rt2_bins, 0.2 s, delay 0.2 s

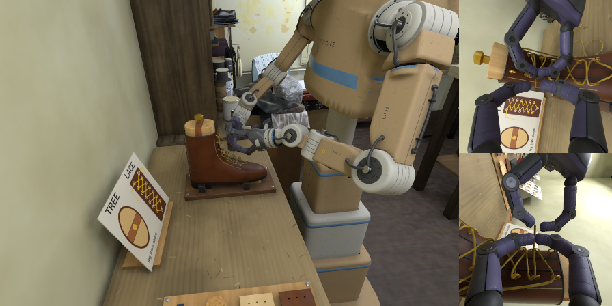R 409 26 204, 29 96 -1, 4 0 100, 0, tips 0 -8 130, 0 6 131. L 403 35 205, 77 -54 -34, -50 -19 -85, 11, tips 0 14 131, 0 -13 132. Base. Camera 447 828 642, -4 -86 -51, -100 8 -5

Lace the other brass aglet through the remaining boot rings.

0 128 128 128 128 128 128 255 128 128 128 128 128 128 127 130 128 128 128 128 230 128 128 128 128 128 128 128 128 128
